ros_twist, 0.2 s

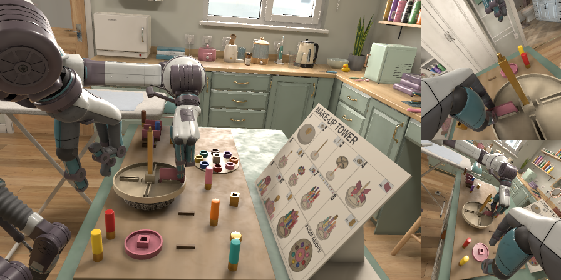R 621 -307 1062, 0 0 -100, 22 97 0, 20, tips 21 30 153, 22 86 155, 9 54 93. L 686 -15 932, 2 -8 -100, -44 89 -8, 0, tips 22 -46 153, 25 -70 155, 9 -56 79. Camera 907 -739 1343, -19 90 -39, 97 23 7

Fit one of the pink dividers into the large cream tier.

right_twist: {linear: {x: 0.000, y: 0.000, z: 0.000}, angular: {x: 0.00, y: 0.00, z: 0.00}}
right_gripper: {position: 0.019}
right_thumb: {thumb_x: 0.000, thumb_y: 0.000, thumb_z: 0.000}
right_index: {index_x: 0.000, index_y: 0.000, index_z: 0.000}
right_middle: {middle_x: 0.000, middle_y: 0.000, middle_z: 0.000}
left_twist: {linear: {x: 0.000, y: 0.000, z: 0.000}, angular: {x: 0.00, y: 0.00, z: 0.00}}
left_gripper: {position: 0.000}
left_thumb: {thumb_x: -0.002, thumb_y: 0.008, thumb_z: -0.001}
left_index: {index_x: -0.001, index_y: -0.007, index_z: 0.001}
left_middle: {middle_x: 0.000, middle_y: 0.000, middle_z: 0.000}
